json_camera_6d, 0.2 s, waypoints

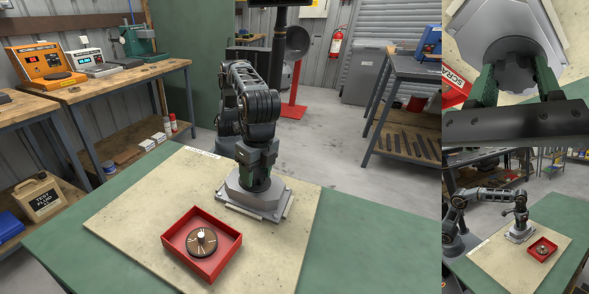R 89 72 563, 3 84 54, 83 -32 46, 51. Base. Camera 454, -3 -84 -54
{"arm": {"position": [0.089, 0.072, 0.563], "rotation": [-0.562, -0.431, 0.706, 0.827, -0.324, 0.460], "gripper": 0.051}, "base": [0.000, 0.000, 0.000]}

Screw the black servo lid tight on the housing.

{"arm": {"position": [0.089, 0.072, 0.564], "rotation": [-0.099, -0.533, 0.840, 0.995, -0.079, 0.067], "gripper": 0.041}, "base": [0.000, 0.000, 0.000]}
